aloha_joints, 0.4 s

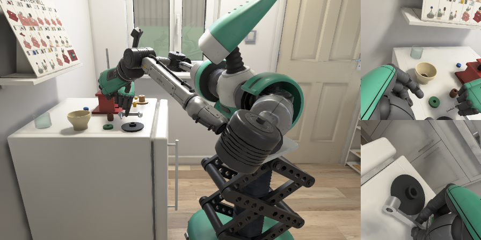R joints -44 109 71 115 121 -60 -49, 497 -181 895, 18 -2 -98, 10 100 0, 0, tips 15 39 124, 16 55 125, 7 44 64, -10 41 57, -21 41 52. L joints 107 50 -65 111 98 -56 64, 525 -2 1035, -23 -72 -66, -96 28 3, 20, tips 15 -22 124, 15 -72 125, 7 -43 75, -10 -40 66, -22 -39 60. Torso joints 116. Base. Camera 539 794 1219, -25 -90 -35, -96 27 2
[1.870, 0.877, -1.141, 1.931, 1.717, -0.971, 1.114, 0.21, 0.015, -0.022, 0.124, 0.015, -0.072, 0.125, 0.007, -0.043, 0.075, -0.010, -0.040, 0.066, -0.022, -0.039, 0.060, -0.765, 1.907, 1.238, 2.015, 2.111, -1.042, -0.856, 0.00, 0.015, 0.039, 0.124, 0.016, 0.055, 0.125, 0.007, 0.044, 0.064, -0.010, 0.041, 0.057, -0.021, 0.041, 0.052, 0.116, 0.000, 0.000, 0.000]

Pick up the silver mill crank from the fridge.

[1.870, 0.877, -1.141, 1.931, 1.717, -0.971, 1.114, 0.21, 0.015, -0.022, 0.124, 0.015, -0.071, 0.125, 0.007, -0.043, 0.075, -0.010, -0.041, 0.065, -0.021, -0.039, 0.059, -0.737, 1.913, 1.240, 2.005, 2.120, -1.058, -0.777, 0.00, 0.016, 0.051, 0.120, 0.018, 0.044, 0.121, 0.007, 0.044, 0.063, -0.010, 0.042, 0.056, -0.022, 0.042, 0.051, 0.116, 0.000, 0.000, 0.000]
